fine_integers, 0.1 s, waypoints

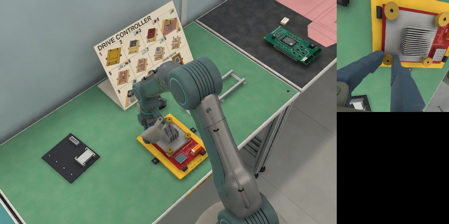R 539 -60 51, -10 0 -99, -99 11 10, 24. Base. Camera -120 407 1273, 46 -38 -80, -63 -78 1
53885,-5974,5147,20406,-22875,-1076,2351,0,0,0

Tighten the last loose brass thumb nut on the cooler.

54160,-5492,5130,14437,-27431,-1390,0,2,-21,2
